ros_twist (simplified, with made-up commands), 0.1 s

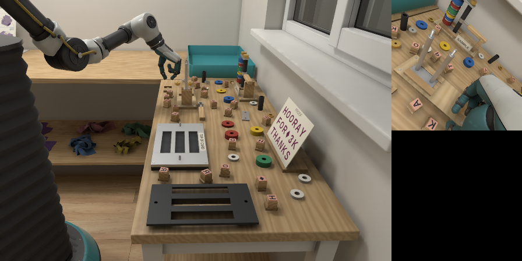R 580 -327 111, -1 11 -99, 61 -79 -9, 5, tips 16 31 123, 17 59 123, 6 43 73, -10 40 65, -21 39 59. Base. Camera -396 -936 473, 79 39 -46, 46 -89 2

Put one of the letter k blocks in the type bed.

twist: {linear: {x: 0.003, y: 0.041, z: -0.110}, angular: {x: -0.26, y: -0.04, z: -0.22}}
gripper: {position: 0.013}
thumb: {thumb_x: -0.008, thumb_y: -0.079, thumb_z: 0.019}
index: {index_x: -0.012, index_y: 0.077, index_z: 0.023}
middle: {middle_x: 0.000, middle_y: 0.000, middle_z: 0.000}
ring: {ring_x: 0.000, ring_y: 0.000, ring_z: 0.000}
little: {little_x: 0.000, little_y: 0.000, little_z: 0.000}
cmd_vel: {linear: {x: 0.000, y: 0.000}, angular: {z: 0.00}}
